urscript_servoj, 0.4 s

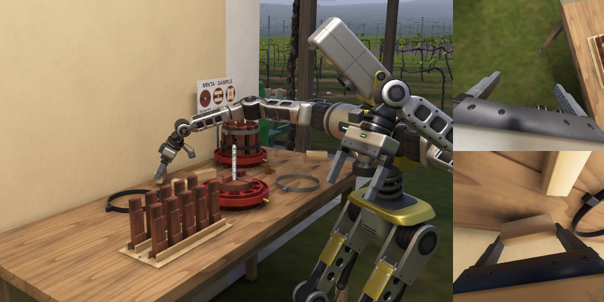R joints 95 62 -117 51 -84 48 21, 559 -607 52, 41 -23 -88, 49 87 0, 99. L joints 81 75 -44 110 -94 103 -149, 429 379 285, 44 0 -90, 0 -100 0, 110. Torso joints 350. Base. Camera 1029 1069 598, -40 -88 -26, -91 42 -1
servoj([1.6582, 1.0768, -2.0356, 0.8901, -1.4592, 0.8342, 0.3614]) # right
rq_move(25) # right
servoj([1.4052, 1.3134, -0.7674, 1.9232, -1.6451, 1.8046, -2.5987]) # left
rq_move(0) # left
set_torso([0.350])
set_base([0.000, 0.000, 0.0000])

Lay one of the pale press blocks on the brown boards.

servoj([1.7701, 1.2742, -1.9273, 1.1599, -1.3752, 0.9579, -0.1647]) # right
rq_move(49) # right
